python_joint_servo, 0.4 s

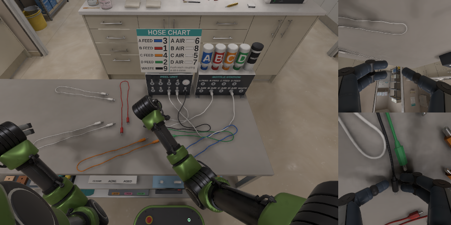R joints -38 22 91 -32 -88 -121, 551 82 851, 4 9 -99, -91 42 0, 20, tips 0 -19 129, 12 18 131, -12 18 131. L joints 46 3 135 -26 -83 -106, 412 583 1009, 62 32 -72, -41 91 5, 27, tips 0 22 129, 12 -21 131, -12 -21 131. Torso joints 570. Base. Head 0 54. Camera 106 2 1566, 58 0 -81, 0 -100 0
right.servo_j([-0.665, 0.375, 1.592, -0.567, -1.532, -2.108])
right.gripper.move(0.020)
right.move_thumb(0.000, -0.019, 0.129)
right.move_index(0.012, 0.018, 0.131)
right.move_middle(-0.012, 0.018, 0.131)
left.servo_j([0.797, 0.050, 2.352, -0.446, -1.451, -1.851])
left.gripper.move(0.027)
left.move_thumb(0.000, 0.022, 0.129)
left.move_index(0.012, -0.021, 0.131)
left.move_middle(-0.012, -0.021, 0.131)
torso.move(0.570)
base.move(0.000, 0.000, 0.000)
head.move(-0.002, 0.950)

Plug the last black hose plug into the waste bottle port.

right.servo_j([-0.665, 0.373, 1.586, -0.567, -1.526, -2.105])
right.gripper.move(0.007)
right.move_thumb(0.000, -0.012, 0.129)
right.move_index(0.012, 0.010, 0.131)
right.move_middle(-0.012, 0.010, 0.131)
left.move_thumb(0.000, 0.023, 0.130)
left.move_index(0.012, -0.022, 0.130)
left.move_middle(-0.012, -0.022, 0.130)
head.move(0.001, 0.950)
